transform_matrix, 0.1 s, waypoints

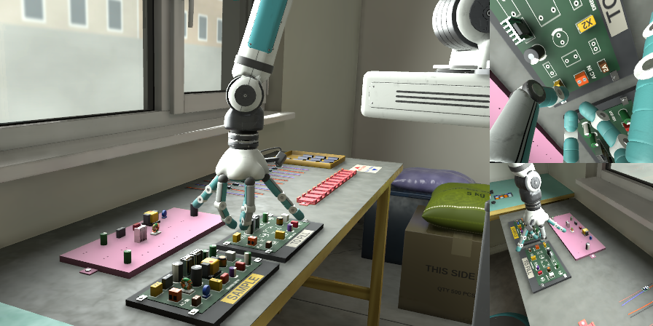R 372 288 50, 0 0 -100, -42 91 0, 21, tips 0 -19 146, 112 -36 130, 11 15 147, -11 15 146, -111 -36 131. Camera -272 999 348, 66 -73 -18, -74 -67 3
matrix: -0.909 -0.416 0.004 0.372 -0.416 0.909 0.000 0.288 -0.003 -0.002 -1.000 0.050; gripper: 0.021; thumb: 0.000 -0.019 0.146; index: 0.112 -0.036 0.130; middle: 0.011 0.015 0.147; ring: -0.011 0.015 0.146; little: -0.111 -0.036 0.131

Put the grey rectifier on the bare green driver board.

matrix: -0.612 -0.791 0.000 0.439 -0.791 0.612 -0.001 0.338 0.001 -0.001 -1.000 0.054; gripper: 0.022; index: 0.113 -0.037 0.129; middle: 0.010 0.015 0.146; ring: -0.011 0.014 0.147; little: -0.113 -0.037 0.129
